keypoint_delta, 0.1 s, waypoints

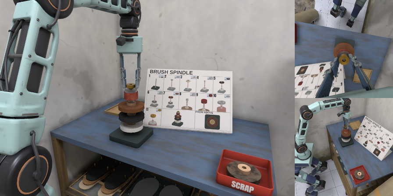R -67 194 783, 0 100 0, -100 0 5, 39. Base. Camera 443, 0 31 95, 100 0 0

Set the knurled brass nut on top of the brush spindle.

R500500500503500534497500466 B500500500
